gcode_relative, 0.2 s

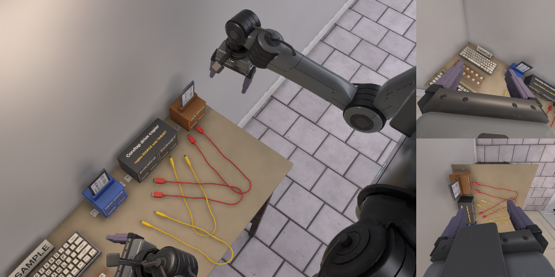R 536 -163 1172, 6 9 -99, -98 -18 -7, 94. L 433 430 1212, 71 34 -61, 42 -91 0, 94. Base. Camera 148 453 2144, 29 -38 -88, -78 -62 2

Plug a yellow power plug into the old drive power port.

T2 G91 G1 X0.2 Y0.1 Z0.4
M100 (base) 0.0 -0.6 -0.1
